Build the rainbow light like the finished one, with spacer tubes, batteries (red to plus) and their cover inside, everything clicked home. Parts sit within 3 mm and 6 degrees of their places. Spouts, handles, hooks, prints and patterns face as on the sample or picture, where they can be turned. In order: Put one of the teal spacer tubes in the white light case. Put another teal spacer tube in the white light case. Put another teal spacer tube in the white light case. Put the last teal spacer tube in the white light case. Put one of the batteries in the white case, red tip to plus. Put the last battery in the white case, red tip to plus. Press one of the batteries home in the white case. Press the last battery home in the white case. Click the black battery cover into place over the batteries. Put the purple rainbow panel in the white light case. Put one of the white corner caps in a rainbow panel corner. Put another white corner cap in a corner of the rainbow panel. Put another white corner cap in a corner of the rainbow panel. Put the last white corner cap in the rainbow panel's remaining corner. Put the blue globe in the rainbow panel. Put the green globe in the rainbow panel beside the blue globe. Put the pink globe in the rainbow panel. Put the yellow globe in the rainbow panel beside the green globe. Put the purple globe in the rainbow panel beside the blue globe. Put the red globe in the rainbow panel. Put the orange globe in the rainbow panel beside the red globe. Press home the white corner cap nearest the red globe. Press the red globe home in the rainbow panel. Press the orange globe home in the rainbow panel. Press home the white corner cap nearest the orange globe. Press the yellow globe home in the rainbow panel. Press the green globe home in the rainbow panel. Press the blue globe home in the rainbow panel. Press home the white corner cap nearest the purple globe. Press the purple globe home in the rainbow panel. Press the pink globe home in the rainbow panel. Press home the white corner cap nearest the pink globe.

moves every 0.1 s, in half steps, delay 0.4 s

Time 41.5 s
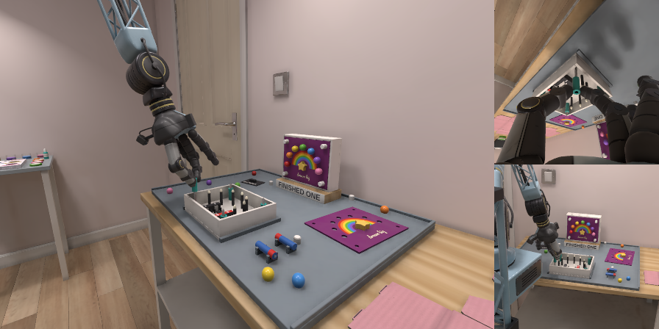C512 R464542401535594498517496599010t500482676i530611667m500515678r470611667e395371402

R500510500
R500504500
hold
R500500500
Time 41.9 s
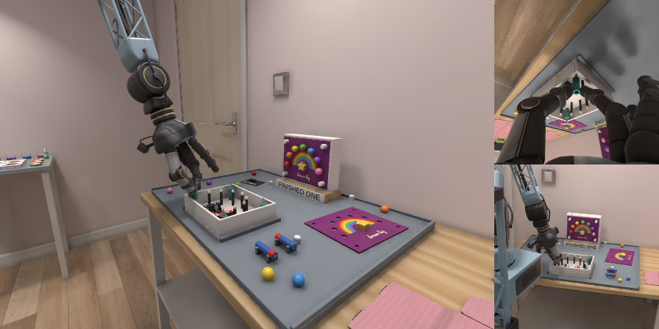C512 R463547401535594498517496599010t500482676i530611667m500515678r470611667e397375405

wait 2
Rt500501500m500498499
Rt500501500m500499500
Rt500499500m500501500
hold
Rt500498500m500501500
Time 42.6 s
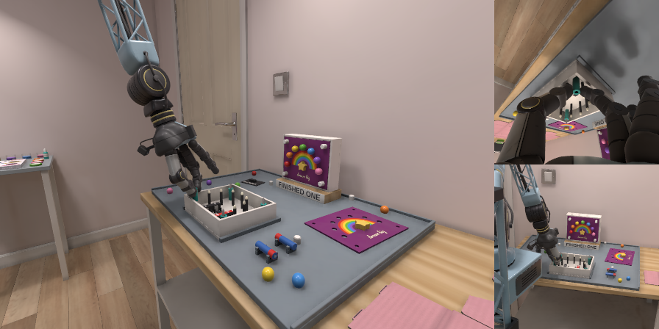C512 R464548401535594498517496599010t500482676i530611667m500515678r470611667e398376405

Rm500501500
Rt500495500i500501499m500505500r500501499
Rt500495500i500507495r500507495
Rt500495500i500510493r500510493
